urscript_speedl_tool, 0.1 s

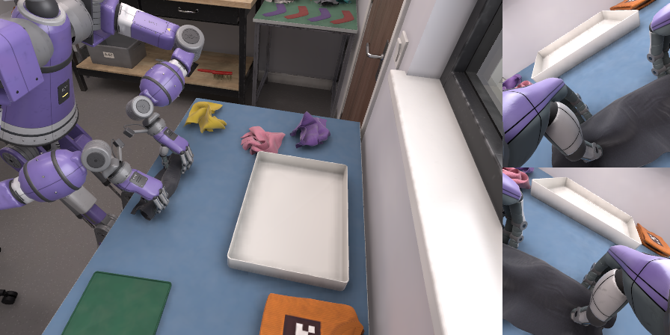R -257 738 610, 6 99 10, 97 -3 -25, 28, tips 17 17 125, 20 61 126, 4 59 125, -13 57 122. L -220 738 756, 1 99 -11, -97 3 24, 39, tips 15 -12 125, 21 -67 126, 4 -65 125, -13 -63 121. Base. Camera 762, 2 69 72, 100 -3 0

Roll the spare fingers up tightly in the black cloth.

speedl(in_tool([0.002, 0.001, -0.026, 0.00, 0.00, 0.00]), a=5) # right
rq_move(255) # right
set_thumb([0.000, 0.000, 0.000]) # right
set_index([0.000, 0.000, 0.000]) # right
set_middle([0.000, 0.000, 0.000]) # right
set_ring([0.000, 0.000, 0.000]) # right
speedl(in_tool([0.003, -0.003, -0.032, 0.00, 0.00, 0.00]), a=5) # left
rq_move(192) # left
set_thumb([0.000, 0.000, 0.000]) # left
set_index([0.000, 0.000, 0.000]) # left
set_middle([0.000, 0.000, 0.000]) # left
set_ring([0.000, 0.000, 0.000]) # left
set_base([0.000, 0.000, 0.00])
